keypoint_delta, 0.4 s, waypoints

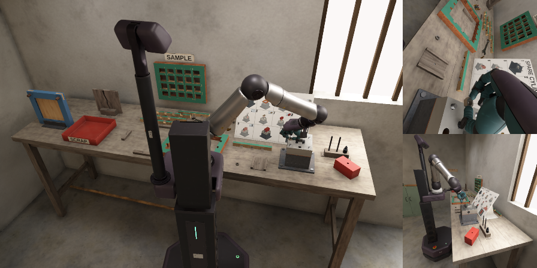R 398 883 1204, 17 95 26, -85 0 53, 5, tips 17 32 106, 18 61 108, 6 44 68, -10 42 60, -21 40 54. Base. Camera 1055, -3 57 82, 100 5 0

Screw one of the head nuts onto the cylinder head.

R505525500497500502504500497t500501500i500496498m500500500r500500500l500500500 B500500500
